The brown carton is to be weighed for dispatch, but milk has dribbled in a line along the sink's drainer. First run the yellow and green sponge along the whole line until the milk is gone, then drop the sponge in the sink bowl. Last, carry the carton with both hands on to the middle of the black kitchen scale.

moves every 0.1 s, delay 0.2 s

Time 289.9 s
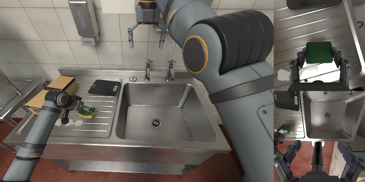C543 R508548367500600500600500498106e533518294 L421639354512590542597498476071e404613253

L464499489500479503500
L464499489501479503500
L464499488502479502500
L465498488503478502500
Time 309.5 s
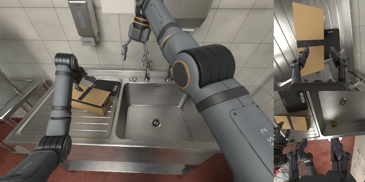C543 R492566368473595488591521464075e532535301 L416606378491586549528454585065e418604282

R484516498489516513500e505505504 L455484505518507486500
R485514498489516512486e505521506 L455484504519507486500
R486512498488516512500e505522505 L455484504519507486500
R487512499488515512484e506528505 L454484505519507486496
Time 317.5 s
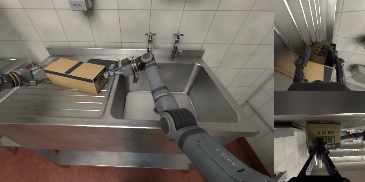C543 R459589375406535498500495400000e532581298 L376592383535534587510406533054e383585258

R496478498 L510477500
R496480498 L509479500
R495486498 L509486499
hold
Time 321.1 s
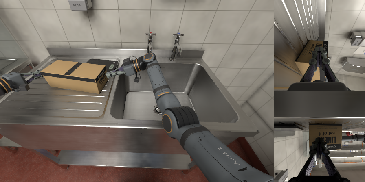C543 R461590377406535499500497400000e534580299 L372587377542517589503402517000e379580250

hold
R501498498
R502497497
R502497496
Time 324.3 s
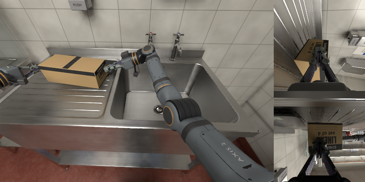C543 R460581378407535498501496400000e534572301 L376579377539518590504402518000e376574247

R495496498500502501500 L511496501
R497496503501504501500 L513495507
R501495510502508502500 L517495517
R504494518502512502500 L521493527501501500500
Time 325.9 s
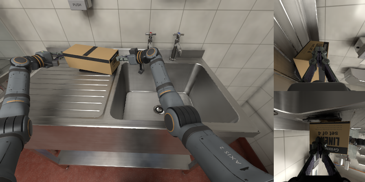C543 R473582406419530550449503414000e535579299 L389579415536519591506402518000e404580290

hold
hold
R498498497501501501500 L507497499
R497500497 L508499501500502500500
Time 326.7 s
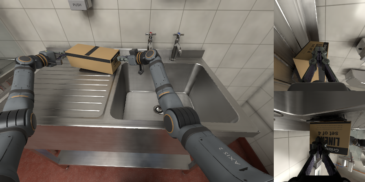C543 R473583408421530554444504417000e535581298 L390580418536519592506402518000e407577293

R496502496
R496500496 L509500497
hold
R496500497500499501500
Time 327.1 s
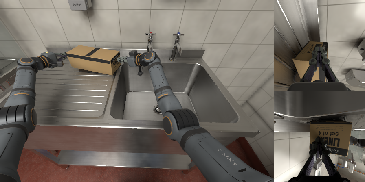C543 R473585408423530556443504418000e534582297 L390582419536518591506402517000e408575294

hold
hold
hold
R501499496 L503499499499502500500
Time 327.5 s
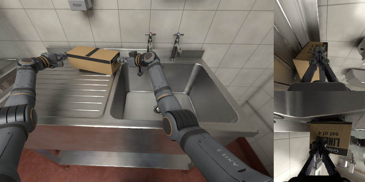C543 R473585408422529556443504418000e534582298 L390582419536517591506402516000e408575295

R506498494 L500498499
R511496491 L494496496
R515493488500500500531 L488493490500501500531
R520488480 L481487478
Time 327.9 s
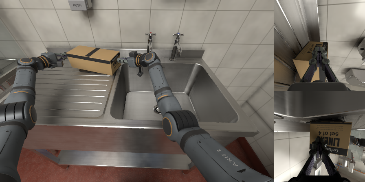C543 R473585408422529555443504418000e534583297 L390583420538518591506402517000e408571296

R523482473500500500540 L477481469500500500540
R526476466500499500540 L474476459500500501540
R528470460500499500540 L473469452500500500540
R527470460500499500540 L476469453500500500540
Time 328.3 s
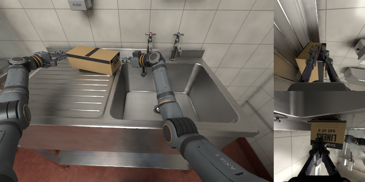C543 R479582402422529556443504418000e535590294 L384580415538518591506402517018e404572293

R523474465500500500540 L480472459500500500540
R515482476500500500540 L487481472501501500540
R508491488500500500540 L494489486501501500532
R504496496500499500540 L499496495
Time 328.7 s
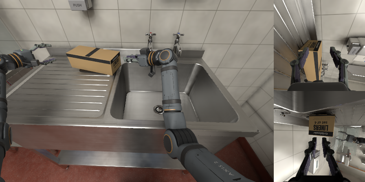C543 R488572389422529556443504418031e536599289 L374569399538519591506402518081e392580279

R502499499500499500540
R502498499500500500540
R501498498500500500500
hold
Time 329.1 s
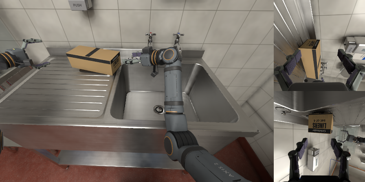C543 R489570388422529555443504418080e537599288 L373568397539518590506402517106e391580278

hold
hold
hold
hold
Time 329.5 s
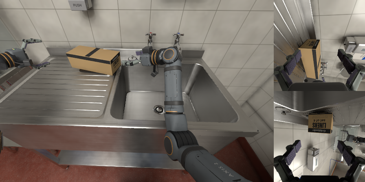C543 R489570387422530555443504418106e537599289 L373568397539518590506402517106e391580278

R501499498 L501498498
hold
hold
hold
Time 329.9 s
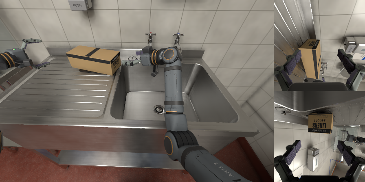C543 R489570387422530555443504418106e537599289 L373568397539518590506402517106e391580278

hold
hold
hold
hold
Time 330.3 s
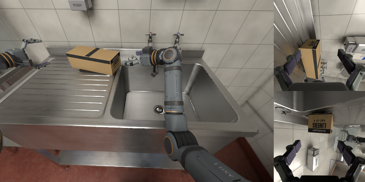C543 R489570387422530555443504418106e537599288 L373568397539518590506402517106e391580278

hold
hold
hold
hold
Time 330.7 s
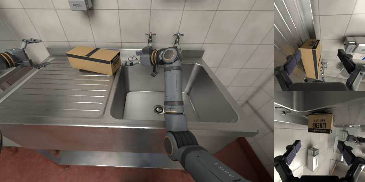C543 R489570387422530555443504418106e537599288 L373568397539518590506402517106e391580278

done
